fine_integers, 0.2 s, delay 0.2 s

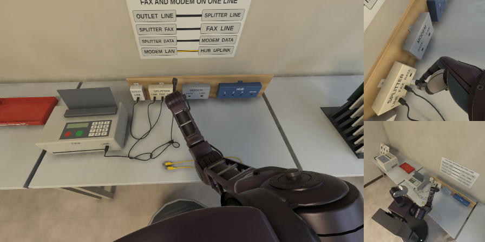R 620 -138 112, 78 37 -51, -2 -80 -60, 1, tips 12 28 105, 14 45 106, 5 38 53, -9 35 47, -18 35 42. Base. Head -19 55. Camera 119 -24 656, 54 -18 -82, -32 -95 0
62018,-13816,11189,-22956,3919,-10846,69,1157,2809,10452,1368,4471,10588,526,3806,5281,-855,3528,4715,-1835,3521,4246,0,0,0,-3268,9637

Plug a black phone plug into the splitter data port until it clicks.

62714,-13955,9321,-19942,5973,-9957,0,1433,4782,9742,1768,2462,9686,525,3755,5334,-865,3544,4706,-1789,3473,4272,8,-18,4,-3268,9637
